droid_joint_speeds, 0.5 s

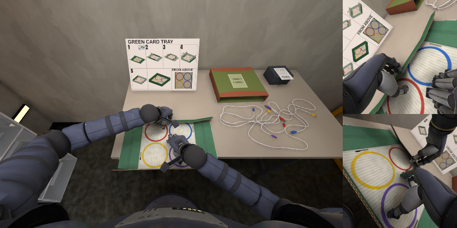R joints 6 22 -54 119 -2 -71 34, 368 -14 815, 2 1 -100, 90 44 2, 96, tips 15 -11 122, 21 106 124, 5 108 125, -13 106 122, -28 103 103. L joints 47 28 -76 98 27 -61 48, 512 26 838, -2 1 -100, -90 44 2, 43, tips 15 -16 125, 21 -72 125, 4 -77 125, -12 -78 121, -28 -80 109. Torso joints 761. Base. Head 0 54. Camera 121 0 1463, 58 0 -81, 0 -100 0

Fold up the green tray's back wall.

[0.00, 0.00, 0.00, 0.00, 0.00, 0.00, 0.00, 0.09, 0.000, 0.000, 0.000, 0.000, 0.000, 0.000, -0.004, -0.008, 0.001, 0.000, 0.000, 0.000, 0.000, 0.000, 0.000, 0.00, 0.00, 0.00, 0.00, 0.00, 0.00, 0.00, 0.70, 0.000, 0.000, 0.000, 0.001, -0.020, 0.007, 0.000, 0.000, 0.000, 0.000, 0.000, 0.000, 0.000, 0.000, 0.000, 0.000, 0.000, 0.000, 0.000, 0.00, 0.00]
